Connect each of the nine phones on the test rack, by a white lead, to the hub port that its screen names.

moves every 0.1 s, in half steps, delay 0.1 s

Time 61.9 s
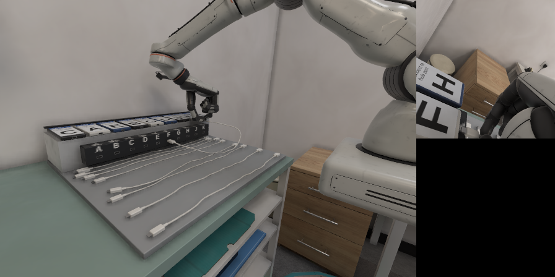C516 R500538455519598503582482554000t521555655i527571657m509561599r486558588l470557580e548438390

Rm500501499
R501498499500502500500l500500499
R499498499503502497500
R497498500507500493500
R497498500
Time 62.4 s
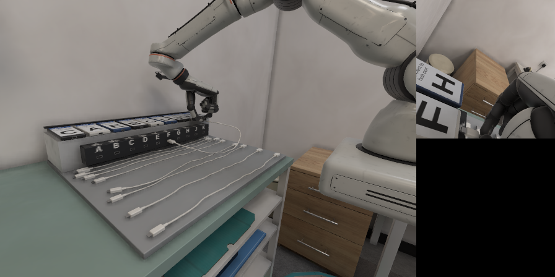C516 R499537455521598504582480553000t521555655i527571657m509562598r486558587l469557579e547440390

R497498503l501500500
R497498506
R497500506
R497500506503496500500
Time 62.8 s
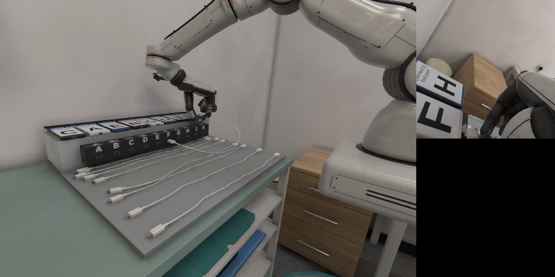C516 R498537455523597506582478553000t521555655i527571657m509562598r486558587l470557579e546442390

R497498506507494499500
R496498507
R494498508504498499500t504506497
R497498508503498500500t504507496i502493495
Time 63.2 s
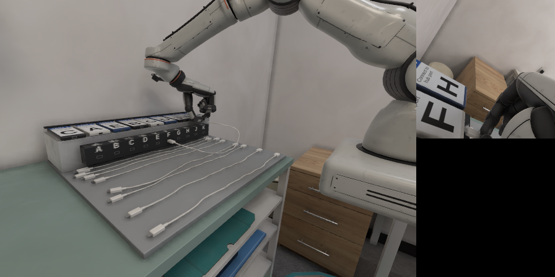C516 R498538456523597509580475554000t521555656i527572658m509562598r486558587l470557579e545443390

Rr500501499
Rt504508496i502492495
Ri501491494m500500499
Rt504509496i501490494l500500499
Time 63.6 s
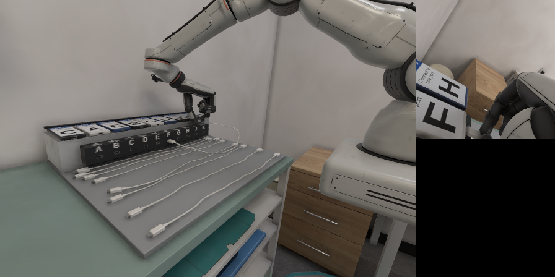C516 R498538457523597510580475554000t521555655i528572657m509562598r486559587l470557579e545442389

R496496507t504510495
R494496508
R493494510t505511495i503489493m500500499r500500499
R491494511
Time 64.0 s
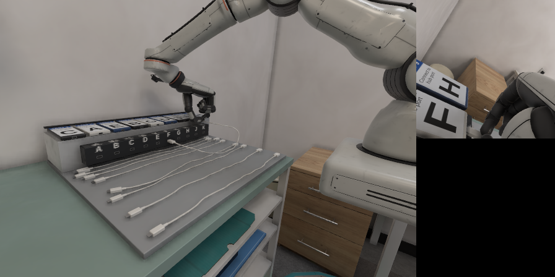C516 R497538457524597510580475554000t521556655i527572658m509562597r486559586l469557578e545443390

R490496512t504511494i501487492m500500498r500500498l501501499
R484496512t502510494i495491494
Rt502506496i495494496m499500500r499500500l501500500
Rt505507495i500492495m500500501
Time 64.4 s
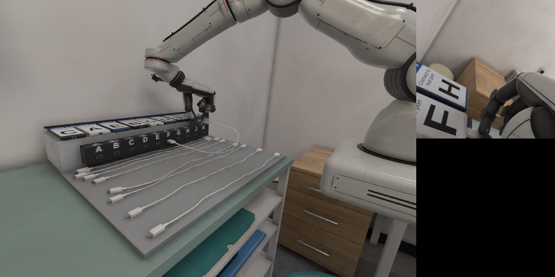C516 R497538457523597510580475554000t520556656i528573657m509562595r486559585l470558577e545444390

hold
Rt505508495i501490494m500500501r500500501
hold
Rt505510495i501489494
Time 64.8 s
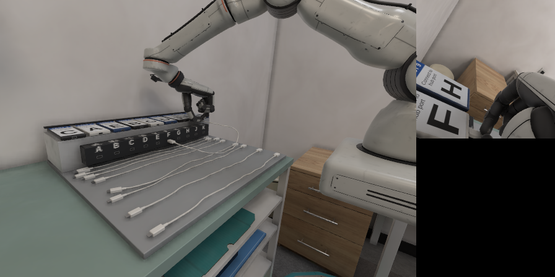C516 R496538458523597510580475554000t520556656i526573657m509562596r486558586l470557578e545444390

hold
Rt506511494i503488493r500501499
R494496508
R493496510t506512493i502487492m500500499l500500499
R484494515
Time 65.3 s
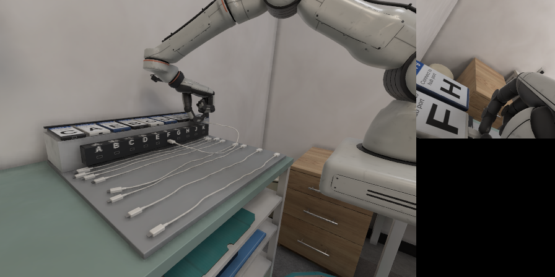C516 R498538457524597510581475553000t524555656i535573658m509562596r486559585l470557578e545444390

R480496516t502514492i495487492m500500498r500500498l500501499
R483496514i497486491l501501499
Rt505514492i499485491m500501498l501501499
hold
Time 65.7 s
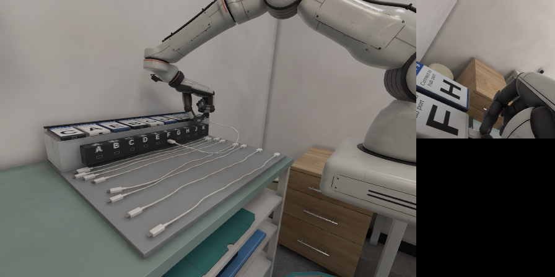C516 R496538458523597510581475554000t519556656i527573657m509562595r486559584l469558576e544444390

Rt507515491i503483489r500501499l500500499
hold
R496496507t507516490i503482488m500500499r500501498l500500499
R500496503i504483489
R501498501t507510493i502490492m500499502r500499502l501499502
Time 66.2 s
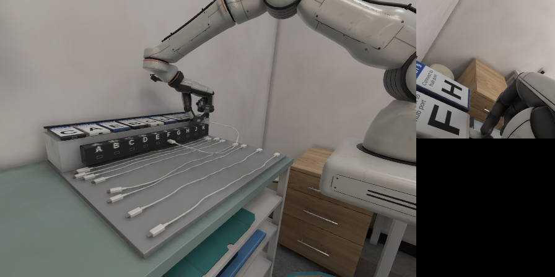C516 R496538458523597511580475554000t519556656i527573657m509563593r486560582l469558575e545443390

R499498501t506499498i500503497m500498506r500497505l501497504
Rt505492500i499511499m500497509r500497510l501496506
Rt505491501i499512500m500497507l501497505
Rt504492501m500499505r500500506l501500502
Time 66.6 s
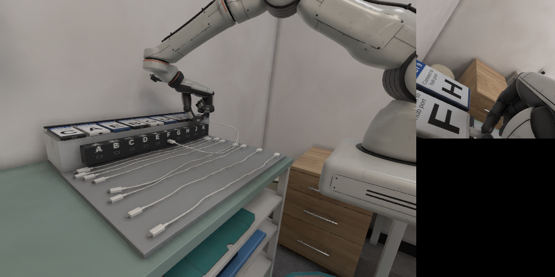C516 R496538457523597511580475555000t522553654i526580656m509560600r486557589l470554580e545444390

Ri499503501m500501503l501500502
Rt500500499l500501502
Rt499501500i500499500m500501502
Rm500501502l500501502
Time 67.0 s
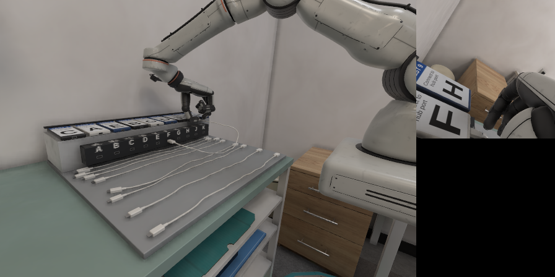C516 R496538458523597511580475555004t525548655i525586657m509561604r486557593l470555583e545444390

hold
R504494499
R504490499
R506484497
R509478495
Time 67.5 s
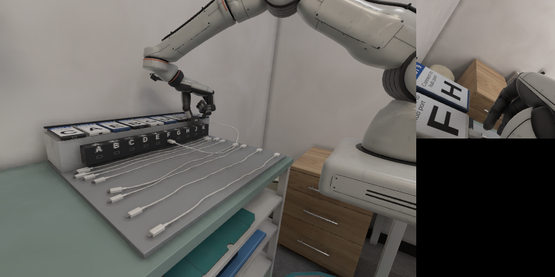C516 R496537458523597511580475555004t524548655i525585657m509561605r486557593l470555584e545443390

R516470491
R522468485500498500500
R525480480500494500500
R528492474500488500500
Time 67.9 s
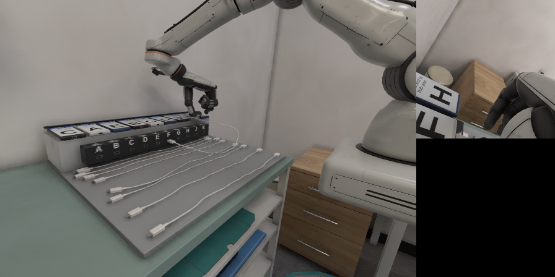C516 R499531455523597511579475556004t524548655i525585657m509561605r486557593l470555584e550435387

R541498462499480501500
R554496447499472501500
R560496438499466501500
R555498432499464501500
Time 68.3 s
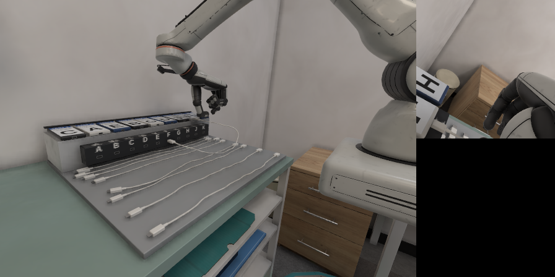C516 R508531446519597514568476569004t524548655i525585657m509561605r486557593l470555584e562420378

R532502432499466501500
R507504428497466500500
R481506424497466500500
R464508424496466501500
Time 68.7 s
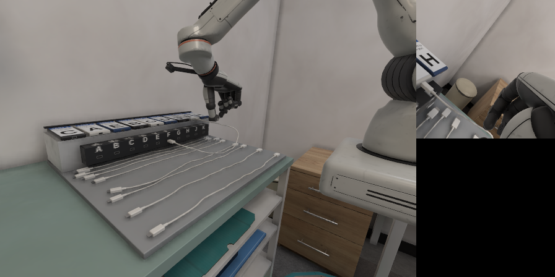C516 R512531430514597518547477585004t524548655i525585657m509561605r486557593l470555584e572412368

R459508424496466501500
R459508424496466501500
R457508422494464503500
R459508424494464503500
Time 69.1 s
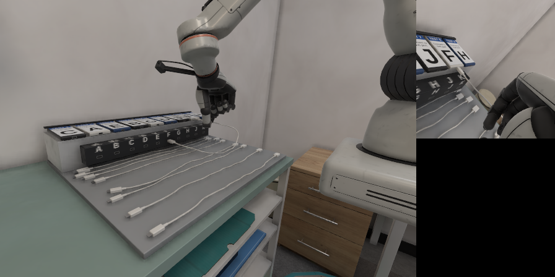C516 R504533416509598520526479594004t524548655i525585657m509561605r486557593l470555584e573411363

R457508425496464504500
R456510426497464503500
R450510435496464501500
R440512441493464501500
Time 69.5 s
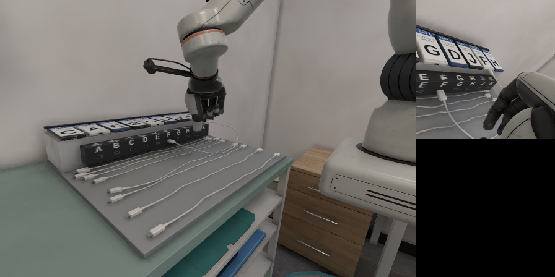C516 R493536399503598520500480598004t524548655i525585657m509561605r486557593l470555584e574410357

R432514448494464503500
R428514455496464501500
R428516458496464501500
R425516458494462503500
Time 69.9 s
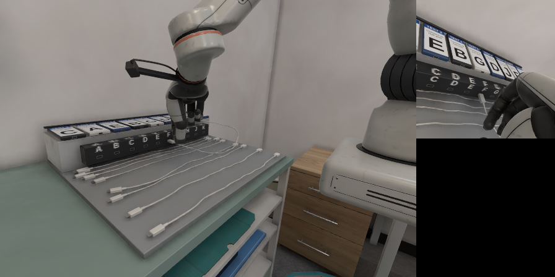C516 R476540386498599517470483594004t524548655i526585657m509561605r486557593l470555584e569413354

R426516459494464503500
R425514458496464501500
R425514458497464503500
R425516461496464504500
